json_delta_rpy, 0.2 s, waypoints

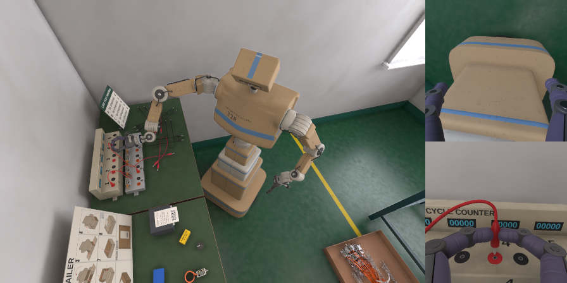R 607 -591 922, 77 -64 -5, -64 -77 0, 4, tips 0 -11 129, 0 9 130. L 26 314 502, -13 -23 -96, 99 7 -15, 126, tips 0 75 146, 0 -74 147. Base. Camera 838 290 1890, -51 -33 -80, -57 82 2

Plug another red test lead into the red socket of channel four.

{"right": {"position": {"x": -1.3, "y": 1.3, "z": -3.5}, "rotation": {"roll": -1.2, "pitch": -1.6, "yaw": 0.0}, "grip": 0.00, "thumb": {"thumb_x": 0.0, "thumb_y": 13.6, "thumb_z": -9.1}, "index": {"index_x": 0.0, "index_y": -22.3, "index_z": -16.4}}, "left": {"position": {"x": -0.1, "y": 0.1, "z": 0.0}, "rotation": {"roll": -0.1, "pitch": 0.0, "yaw": 0.0}}}
